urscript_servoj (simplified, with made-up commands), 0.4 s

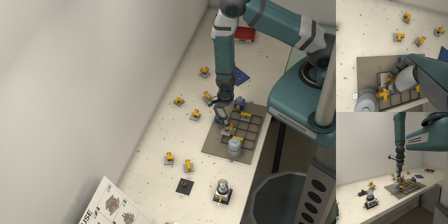R joints -31 54 128 -2 54, 309 192 881, -55 23 -80, 74 -30 -60, 5, tips 15 33 125, 16 61 125, 7 45 65. Torso joints 819. Base. Camera -383 1043 2315, 50 -40 -77, -71 -70 -9
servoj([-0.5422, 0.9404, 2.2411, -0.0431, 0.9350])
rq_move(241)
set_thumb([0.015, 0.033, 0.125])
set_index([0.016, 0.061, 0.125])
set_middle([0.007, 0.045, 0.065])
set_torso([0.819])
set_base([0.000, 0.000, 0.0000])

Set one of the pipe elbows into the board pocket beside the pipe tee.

servoj([-0.5609, 0.9522, 2.2564, -0.0696, 0.9363])
rq_move(255)
set_thumb([0.016, 0.039, 0.123])
set_index([0.017, 0.055, 0.124])
set_base([0.000, 0.000, 0.0002])
